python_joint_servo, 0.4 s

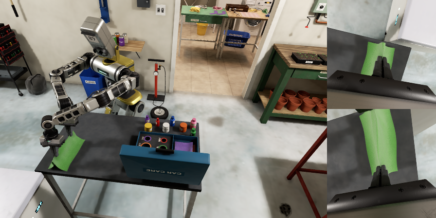R joints 91 -5 -94 64 -96 75 -141, 511 108 96, 21 13 -97, 51 -86 0, 2. L joints 97 11 -117 41 -78 72 60, 651 177 94, 21 12 -97, 51 -86 0, 2. Torso joints 379. Base. Camera 863 1047 1040, -63 -43 -65, -59 80 4
right.servo_j([1.585, -0.080, -1.649, 1.119, -1.673, 1.312, -2.461])
right.gripper.move(0.002)
left.servo_j([1.701, 0.190, -2.045, 0.723, -1.361, 1.252, 1.053])
left.gripper.move(0.002)
torso.move(0.379)
base.move(0.000, 0.000, 0.000)

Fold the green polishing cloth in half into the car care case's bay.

right.servo_j([1.679, -0.059, -1.608, 1.143, -1.631, 1.403, -2.476])
right.gripper.move(0.000)
left.servo_j([1.783, 0.194, -2.007, 0.732, -1.334, 1.318, 1.054])
left.gripper.move(0.005)
